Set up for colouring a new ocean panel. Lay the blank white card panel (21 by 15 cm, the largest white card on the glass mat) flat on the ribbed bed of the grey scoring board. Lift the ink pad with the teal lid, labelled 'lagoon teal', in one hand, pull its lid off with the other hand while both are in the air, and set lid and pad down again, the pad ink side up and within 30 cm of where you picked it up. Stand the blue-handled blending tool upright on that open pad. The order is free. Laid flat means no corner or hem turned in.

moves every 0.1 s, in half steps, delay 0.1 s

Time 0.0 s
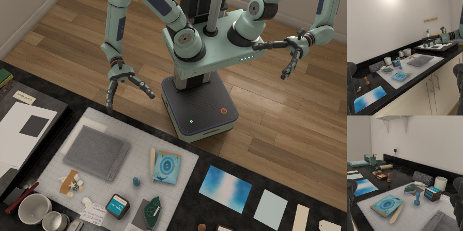C563 R462752396535507407407498465152t500408677i515590678m485590678e468665479 L608731435413507450452516586152t500592677i515409678m485409678e662660530

hold
R500498494501500502500t500504500i500497500m500497500
R499498481504498507500t500507500i500493500m500493500
R499494463509498515500t500510500i500490500m500490500
R497492444515498522500t500510500i500490500m500490500
R496488427520500526500t500509500i500490500m500490500
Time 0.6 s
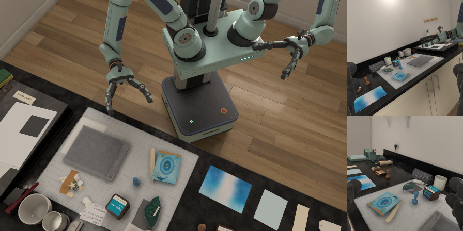C563 R462752390536514408407493463141t500417677i515581679m485581679e470664479 L608731435413507450452516586152t500592677i515409678m485409678e662660530

R494488418523504524500t500507499i500490499m500490499
R495492412522508520500t500506499i500490499m500490499
R494496408523514516500t500506500i500490500m500490500
R494500406524520510500t500507500i500496500m500496500
R496504408523524506500t500508500i500496500m500496500
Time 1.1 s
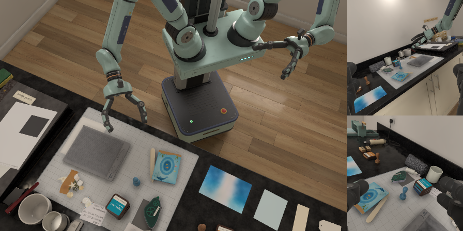C563 R460750367526538411408483466114t500429677i515565678m485565678e478661479 L608731435413507450452516586152t500592677i515409678m485409678e662660530

R495510410522526503500t500503501i500494500m500494500
R495516412520528501500t500497500i500499500m500499500
R496520415519530499500t500499500i500499500m500499500
R496522423517530498500t500503499i500501500m500501500
R496522431515528498500t500515500i500490500m500490500
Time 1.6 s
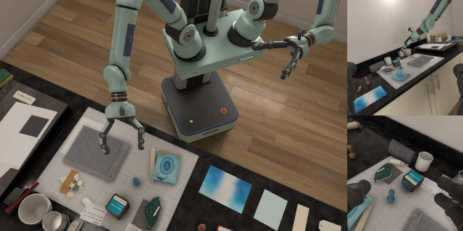C563 R458754344506554416402488485108t500432677i515562678m485562678e474664472 L608731435414507450452516586152t500592677i515409678m485409678e662660530

R497518452511522497500t500503500i500501500m500501500
R498512473507514498500i500502500m500502500
R498506483504510501500
R499506485504508501500
R500508482502508500500
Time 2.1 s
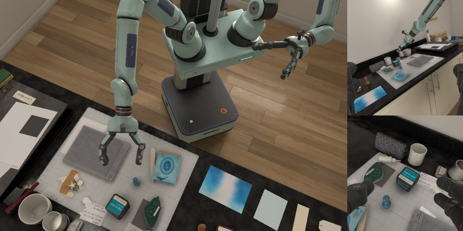C563 R458758334495561421400490499103t500436677i515562678m485562678e472668463 L608731435413507450452516586152t500592677i515409678m485409678e662660530

R498508483502508499500
R499506481502508499500
R496506483504508501500
R499508481504510501500
R499510477504512499500
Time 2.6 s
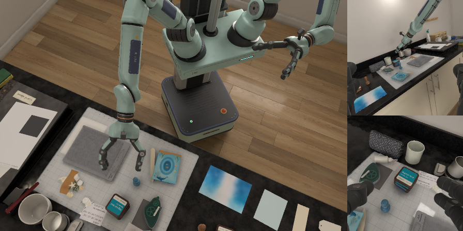C563 R457761329490563423401491506103t500436677i515562678m485562678e476669457 L608731435413507450452516586152t500592677i515409678m485409678e662660530

R500510473504512499500
R498512475504512501500e539506460
R496510474504512501500e540506463
R499510471504514499500e535512459
R498522456506522500500e544524441
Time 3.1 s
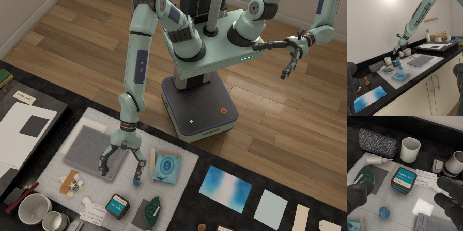C563 R457764323482566427402491516103t500436677i515562678m485562678e485670448 L608731435413507450452516586152t500592677i515409678m485409678e662660530

R496532441508530502500
R497540437508530502500
R496544443506526501500
R488552456504518501500
R488556466
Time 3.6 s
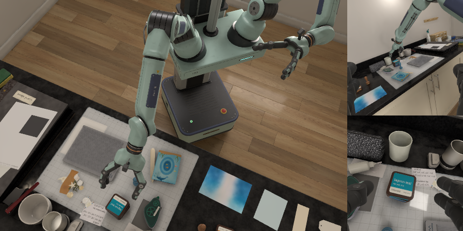C563 R456774309466571438408490538103t500436677i515562678m485562678e496680430 L608731435414507450452516586152t500592677i515409678m485409678e662660530

R489548479
R493532486
R495514495
hold
R500502500500502500500
